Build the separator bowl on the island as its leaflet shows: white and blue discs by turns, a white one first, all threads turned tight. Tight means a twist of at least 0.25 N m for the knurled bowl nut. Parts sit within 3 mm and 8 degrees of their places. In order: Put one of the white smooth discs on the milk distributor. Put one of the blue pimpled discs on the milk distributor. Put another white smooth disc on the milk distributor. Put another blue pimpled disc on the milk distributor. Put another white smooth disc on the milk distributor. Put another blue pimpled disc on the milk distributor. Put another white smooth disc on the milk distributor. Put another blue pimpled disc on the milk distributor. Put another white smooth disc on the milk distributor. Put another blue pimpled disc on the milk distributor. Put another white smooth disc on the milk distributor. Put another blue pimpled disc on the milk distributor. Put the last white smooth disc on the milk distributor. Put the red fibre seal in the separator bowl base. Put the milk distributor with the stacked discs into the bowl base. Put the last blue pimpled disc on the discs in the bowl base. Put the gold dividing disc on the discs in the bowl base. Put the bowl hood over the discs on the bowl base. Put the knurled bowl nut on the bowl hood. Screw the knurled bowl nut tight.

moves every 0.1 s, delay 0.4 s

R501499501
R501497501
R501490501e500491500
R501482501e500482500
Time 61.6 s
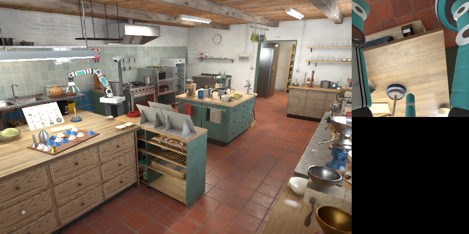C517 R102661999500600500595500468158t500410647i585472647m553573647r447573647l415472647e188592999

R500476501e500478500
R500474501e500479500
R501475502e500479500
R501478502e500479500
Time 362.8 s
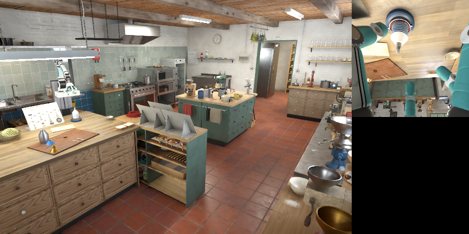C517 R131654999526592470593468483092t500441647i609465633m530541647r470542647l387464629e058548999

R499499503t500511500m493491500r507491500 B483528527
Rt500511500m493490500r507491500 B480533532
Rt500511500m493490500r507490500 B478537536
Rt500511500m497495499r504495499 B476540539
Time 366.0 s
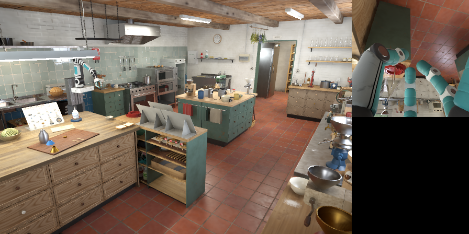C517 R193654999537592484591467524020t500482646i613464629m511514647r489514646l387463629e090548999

B538530487
B540531486
B542532486
B544534485
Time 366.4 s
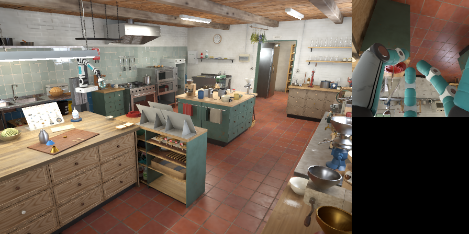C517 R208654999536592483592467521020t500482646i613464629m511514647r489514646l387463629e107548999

B545536484
B547537484
B549538484
B551539483
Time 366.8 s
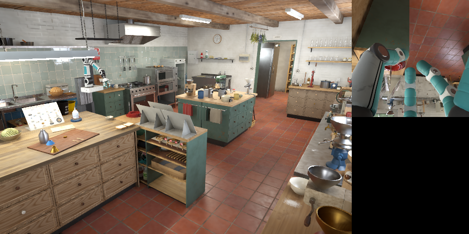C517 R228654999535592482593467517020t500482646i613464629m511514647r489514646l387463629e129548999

B552540482
B553541482
B554542482
B556542481
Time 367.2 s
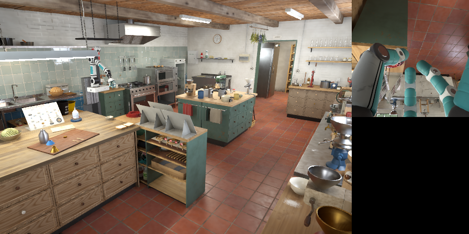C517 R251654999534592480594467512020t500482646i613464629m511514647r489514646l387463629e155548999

B557543480
B557544480
B558545481
B558545481
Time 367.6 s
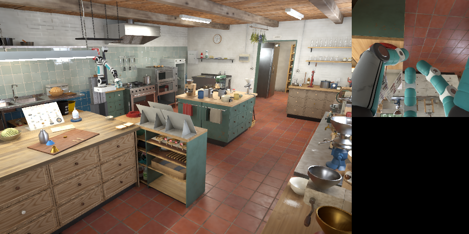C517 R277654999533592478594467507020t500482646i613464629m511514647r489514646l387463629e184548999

B559545480
B559545479
B559546480
B559546480
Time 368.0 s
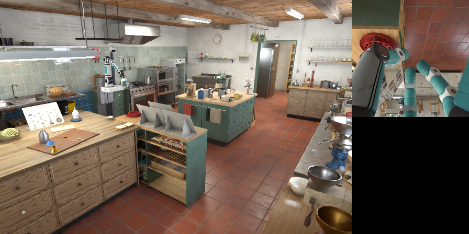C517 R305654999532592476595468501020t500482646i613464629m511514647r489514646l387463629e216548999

B559545480
B559545480
B559545480
B558545480
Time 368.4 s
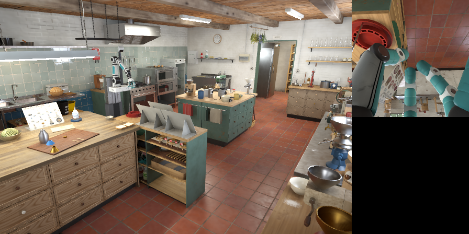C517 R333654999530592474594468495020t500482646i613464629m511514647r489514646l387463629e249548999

B558544480
B557543481
B556543481
B555543481
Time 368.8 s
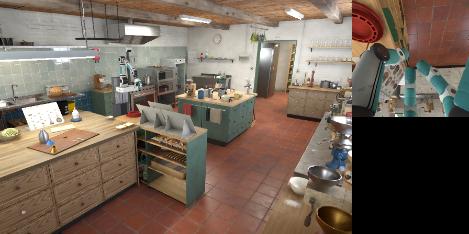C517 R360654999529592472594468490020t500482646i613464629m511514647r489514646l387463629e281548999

B554542482
B552540482
B551539483
B550538483
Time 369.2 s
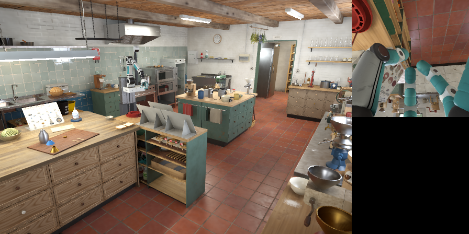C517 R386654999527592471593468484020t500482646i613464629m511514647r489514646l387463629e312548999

B548537483
B546536484
B545535485
B543534486
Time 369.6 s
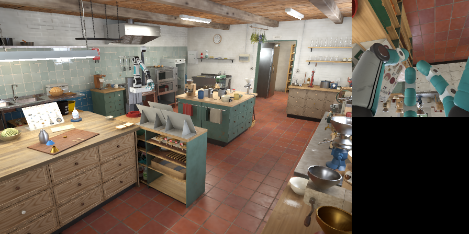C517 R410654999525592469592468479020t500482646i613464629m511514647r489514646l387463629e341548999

B541532486
B539530486
B536528487
B534527489
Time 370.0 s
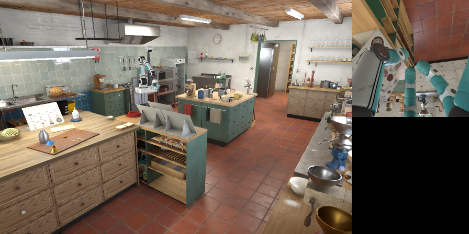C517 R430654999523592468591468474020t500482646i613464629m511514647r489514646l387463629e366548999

B532525489
B530523490
B528521491
B525520491
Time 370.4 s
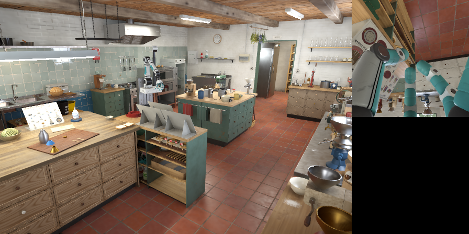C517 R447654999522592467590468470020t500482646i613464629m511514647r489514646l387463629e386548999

B522518492
B520516493
B517513494
B514511495
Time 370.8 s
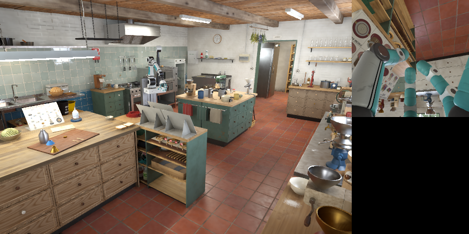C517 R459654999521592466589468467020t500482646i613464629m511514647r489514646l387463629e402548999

B512510496
B510508497
B507505498
B503503499
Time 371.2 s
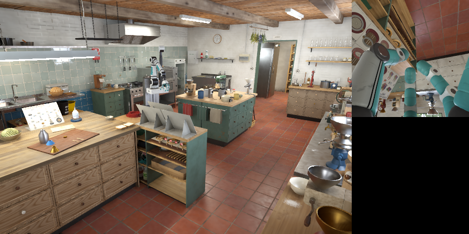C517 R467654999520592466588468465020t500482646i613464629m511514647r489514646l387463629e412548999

hold
B502501500
B504502500
B507503499
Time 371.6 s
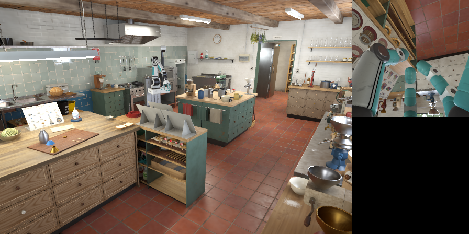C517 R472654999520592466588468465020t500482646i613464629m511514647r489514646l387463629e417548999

B509504499
B511506500
B514508500
B517509499
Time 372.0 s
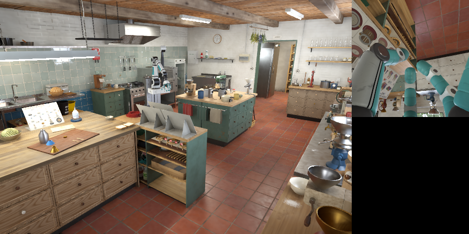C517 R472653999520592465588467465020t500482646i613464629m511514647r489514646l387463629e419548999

B519509498
B521511498
B523512499
B525513499
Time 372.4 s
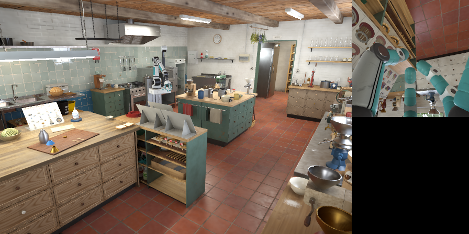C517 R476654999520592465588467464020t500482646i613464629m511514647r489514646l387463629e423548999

B528514498
B530516498
B532517498
B534518498
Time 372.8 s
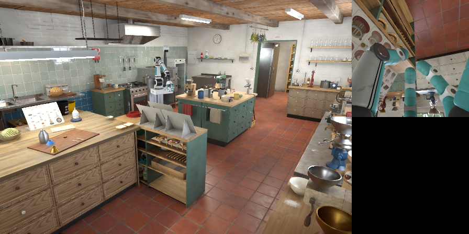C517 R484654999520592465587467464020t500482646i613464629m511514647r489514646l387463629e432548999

B536519498
B538520498
B540521498
B542521498
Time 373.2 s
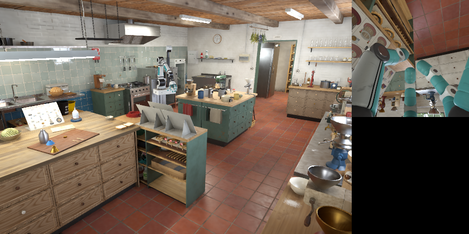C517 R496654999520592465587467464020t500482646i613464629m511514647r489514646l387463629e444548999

B543522497
B545523497
B547525497
B548525497
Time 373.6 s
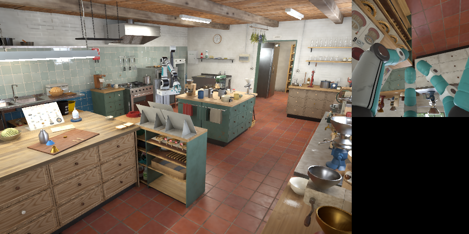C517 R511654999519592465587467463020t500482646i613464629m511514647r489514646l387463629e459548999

B550526497
B551526497
B552527497
B553528497
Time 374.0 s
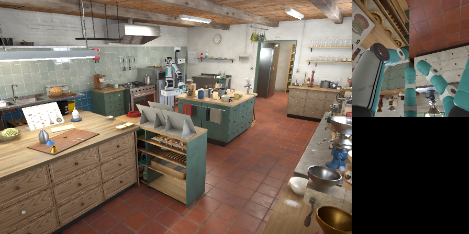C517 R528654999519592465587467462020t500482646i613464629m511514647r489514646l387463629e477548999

B554528497
B555529497
B556529497
B557529496
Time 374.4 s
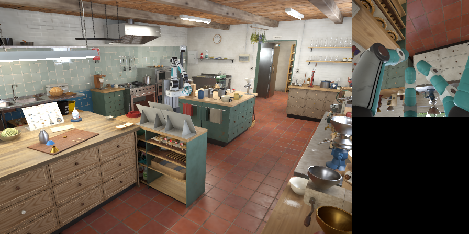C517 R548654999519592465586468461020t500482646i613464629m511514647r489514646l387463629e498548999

B558530496
B558530497
B558530497
B559531496
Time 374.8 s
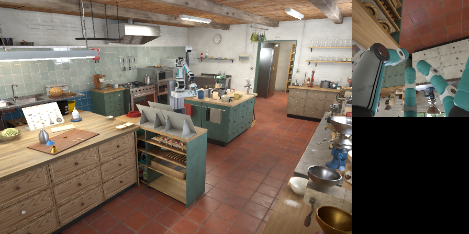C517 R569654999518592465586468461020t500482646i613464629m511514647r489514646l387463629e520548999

B559531496
B559531497
B559531497
B559530496
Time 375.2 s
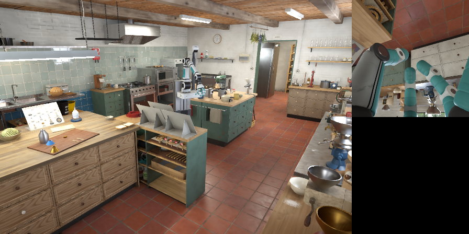C517 R591654989518592464586468460020t500482646i613464629m511514647r489514646l387463629e543548999

B559530496
B559530497
B558530497
B558530496
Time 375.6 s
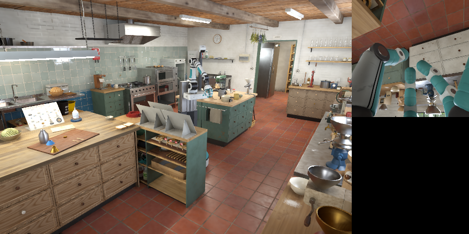C517 R613654970518592464585468459020t500482646i613464629m511514647r489514646l387463629e566548999

B557530496
B556530497
B556529497
B555528497
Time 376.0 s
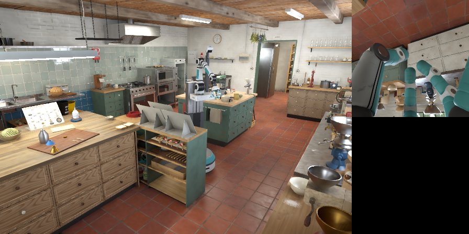C517 R635654951517592464585468458020t500482646i613464629m511514647r489514646l387463629e589548999

B553528497
B552527497
B552527497
B551526497
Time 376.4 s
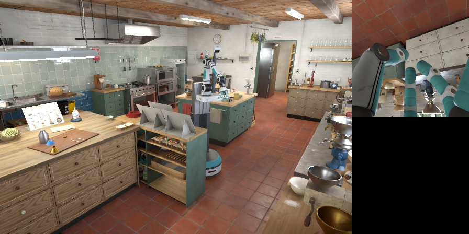C517 R655654932517592464584468457020t500482646i613464629m511514647r489514646l387463629e611548999

B549525497
B547524497
B546524497
B544523497
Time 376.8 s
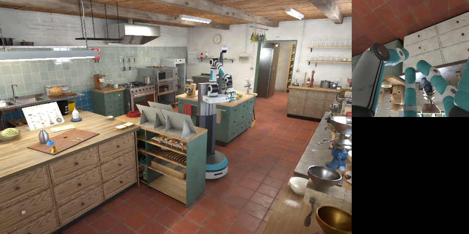C517 R675654915516592464584468456020t500482646i613464629m511514647r489514646l387463629e631548999

B542522497
B541521498
B539520498
B537519498
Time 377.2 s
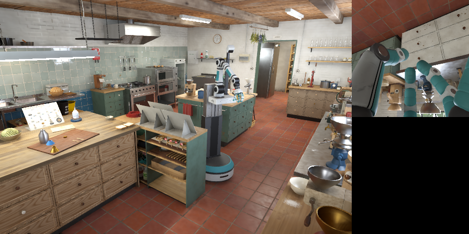C517 R692654898516592464583468455020t500482646i613464629m511514647r489514646l387463629e649548999

B535519498
B533518498
B531516498
B529515498
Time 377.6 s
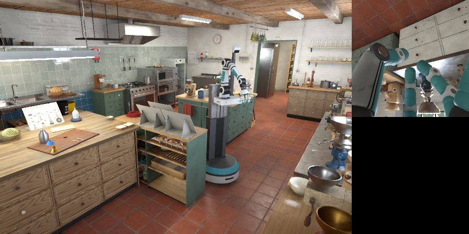C517 R706654884516592463583468455020t500482646i613464629m511514647r489514646l387463629e665548991

B526514498
B524512499
B522511499
B520510499
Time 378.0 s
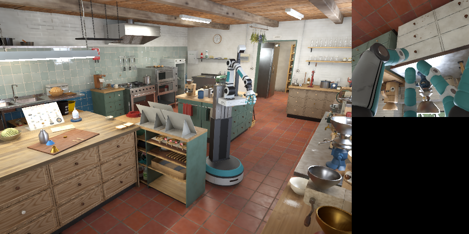C517 R719654873516592463583468454020t500482646i613464629m511514647r489514646l387463629e677548980

B517509499
B515508499
B513507499
B510505499
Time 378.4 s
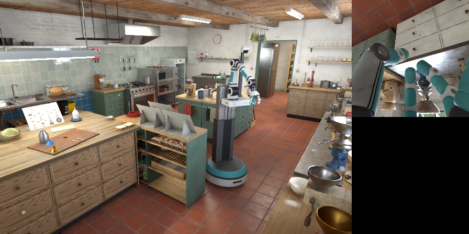C517 R727654865515592463583468454020t500482646i613464629m511514647r489514646l387463629e687548972

B507504500
B505503500
hold
hold
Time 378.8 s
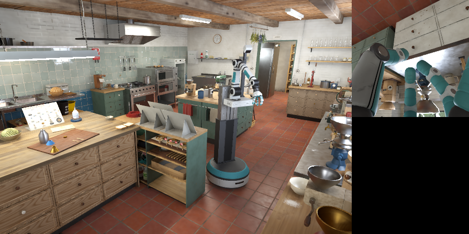C517 R733654859515592463582468453020t500482646i613464629m511514647r489514646l387463629e692548967

hold
hold
B502500498
B505501496
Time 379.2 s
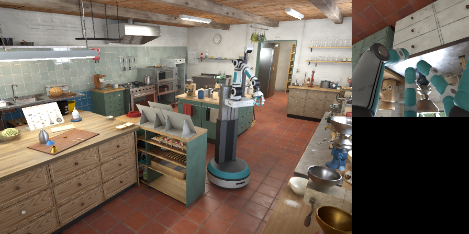C517 R735654857515592463582468453020t500482646i613464629m511514647r489514646l387463629e694548965

B509501493
B512502489
B516502486
B519503484
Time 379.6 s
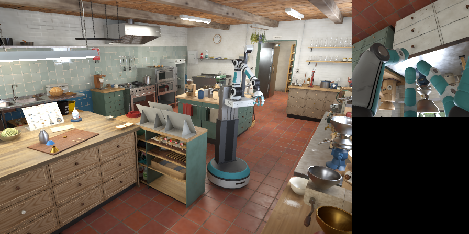C517 R734654857515592463582467453020t500482646i613464629m511514647r489514646l387463629e694548965

B523503481
B526503477
B529503475
B532504472
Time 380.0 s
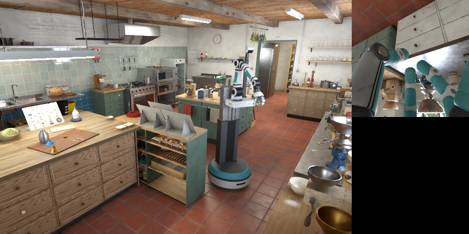C517 R733654852514592463581467451020t500482646i613464629m511514647r489514646l387463629e697548960

B535504469
B538504467
B541505465
B543505463
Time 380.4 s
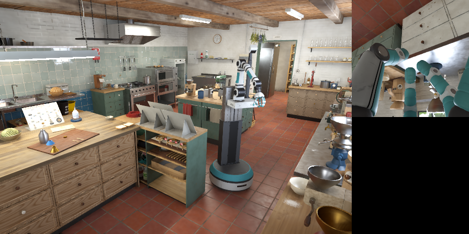C517 R729654839512592462577467445020t500482646i613464629m511514647r489514646l387463629e701548949

B545505461
B547505459
B550505457
B552505455
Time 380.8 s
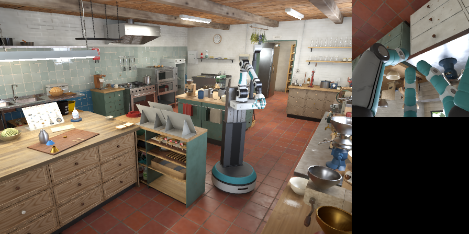C517 R722654820508592461571467438020t500482646i613464629m511514647r489514646l387463629e705548933

B553505454
B554505453
B555505452
B556506451
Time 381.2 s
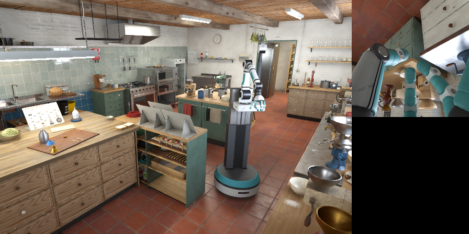C517 R712654798503592460563467429020t500482646i613464629m511514647r489514646l387463629e708548913

B557506451
B558506450
B559506449
B559505449
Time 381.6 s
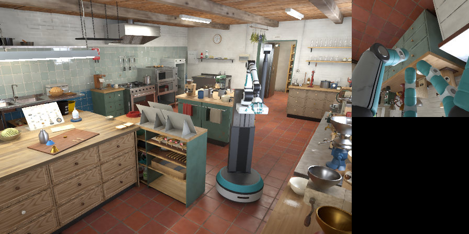C517 R695654775497592460552468421020t500482646i613464629m511514647r489514646l387463629e709548888

B558505450
B557506450
B557506451
B557505452
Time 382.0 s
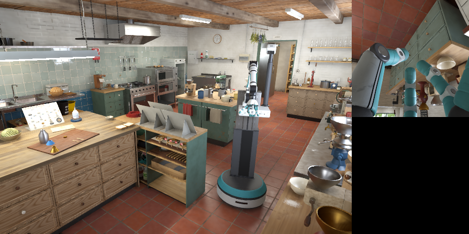C517 R674654753491592461539468414020t500482646i613464629m511514647r489514646l387463629e706548863

B556505452
B554506453
B552506454
B551505456
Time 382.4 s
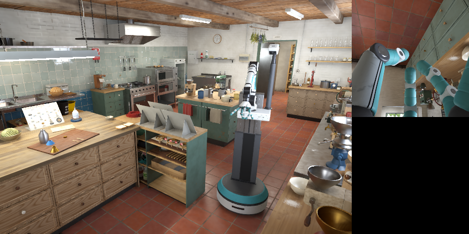C517 R650654734485592463525468409020t500482646i613464629m511514647r489514646l387463629e698548838

B549505457
B547505459
B545505461
B543504463
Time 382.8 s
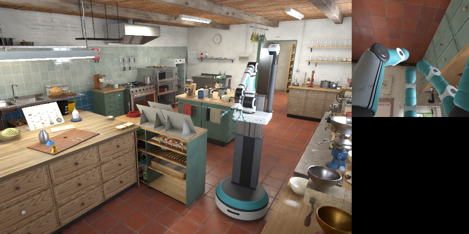C517 R625654720480592466511468406020t500482646i613464629m511514647r489514646l387463629e688548816

B540504465
B537504468
B535504470
B532504472
